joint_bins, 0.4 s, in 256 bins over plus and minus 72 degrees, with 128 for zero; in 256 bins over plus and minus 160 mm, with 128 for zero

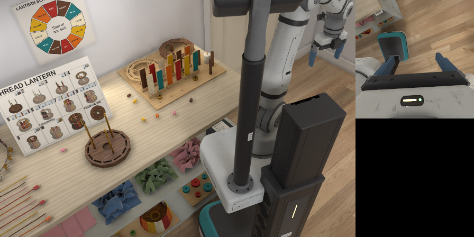R joints 63 9 118 0 53 -64, 244 -381 245, 1 1 -100, 1 -100 -1, 110. Torso joints 505. Base. Camera -620 464 1092, 67 -16 -72, -32 -94 -9

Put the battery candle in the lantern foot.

130 129 127 129 128 126 255 128 150 129 145
